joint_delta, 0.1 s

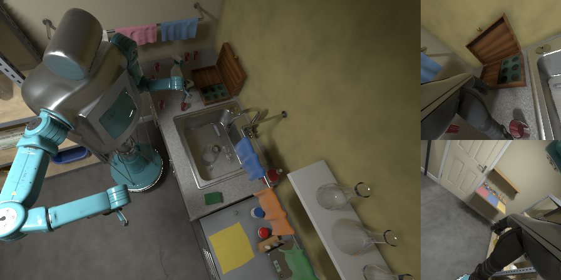R joints 115 67 -121 117 -78 115 12, 291 -402 332, 0 0 -100, -82 -58 0, 96, tips 15 -12 123, 21 106 124, 4 106 125. L joints -6 6 10 130 -31 -111 62, 289 403 173, 0 0 -100, -9 -100 0, 96, tips 15 12 123, 21 -106 124, 4 -100 126. Torso joints 546. Base. Camera 588 -346 1278, -3 42 -91, 91 39 15

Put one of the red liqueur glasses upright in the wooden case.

Lt500500500i500500500m500494500
